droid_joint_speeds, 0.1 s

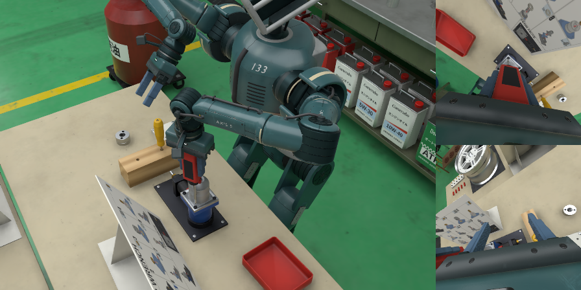R joints 131 40 -102 137 -101 77 -64, 399 -99 321, 68 9 -73, -17 -95 -27, 80. L joints 124 44 -110 111 116 -86 91, 400 170 267, -3 -1 -100, 49 -87 0, 42. Torso joints 403. Base. Camera 808 954 1163, -39 -62 -68, -85 53 -1

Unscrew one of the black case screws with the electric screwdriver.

[0.00, 0.00, 0.00, 0.00, 0.00, 0.00, 0.00, 0.27, -0.02, 0.02, -0.01, 0.05, -0.03, 0.03, 0.02, 0.76, 0.000, 0.000, 0.000, 0.00]
